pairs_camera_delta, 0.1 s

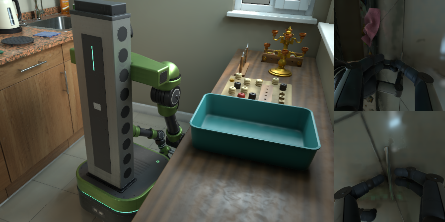R 133 409 2201, -3 88 47, 84 28 -47, 19, tips 0 -18 129, 12 17 131, -12 17 131. L 75 365 2146, 75 62 -23, -38 69 62, 24, tips 0 21 145, 12 -20 146, -12 -20 147. Base. Camera 1376, 3 -89 -46

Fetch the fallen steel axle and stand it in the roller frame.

R: position x=+0 y=+1 z=+0 rotation rx=+0.0 ry=+0.0 rz=+0.0 grip=-1 thumb thumb_x=+0 thumb_y=+2 thumb_z=+1 index index_x=+0 index_y=-2 index_z=+0 middle middle_x=+0 middle_y=-2 middle_z=+0 | L: position x=+0 y=+1 z=+0 grip=-1 thumb thumb_x=+0 thumb_y=+0 thumb_z=+0 index index_x=+0 index_y=+0 index_z=+0 middle middle_x=+0 middle_y=+0 middle_z=+0 | base forward=+0 left=+0 turn_left=+0.0
